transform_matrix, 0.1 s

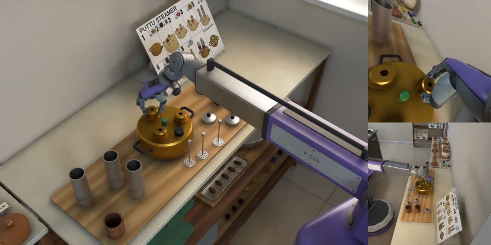R 801 283 129, -1 -1 -100, 50 86 -1, 34, tips 15 22 121, 24 70 123, 6 71 123, -8 30 72, -17 31 63. Base. Camera -201 689 1148, 62 -33 -71, -48 -88 -1
matrix: -0.863 0.505 -0.011 0.801 0.505 0.863 -0.007 0.283 0.007 -0.011 -1.000 0.129; gripper: 0.034; thumb: 0.015 0.022 0.121; index: 0.024 0.070 0.123; middle: 0.006 0.071 0.123; ring: -0.008 0.030 0.072; little: -0.017 0.031 0.063
base: 0.000 0.000 0.000

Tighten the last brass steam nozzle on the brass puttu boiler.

matrix: -0.513 0.858 -0.002 0.800 0.858 0.513 0.000 0.281 0.001 -0.002 -1.000 0.128; gripper: 0.019; thumb: 0.017 0.037 0.117; index: 0.022 0.058 0.121; middle: 0.006 0.060 0.120; ring: -0.008 0.029 0.068; little: -0.016 0.030 0.060
base: 0.000 0.000 -0.001
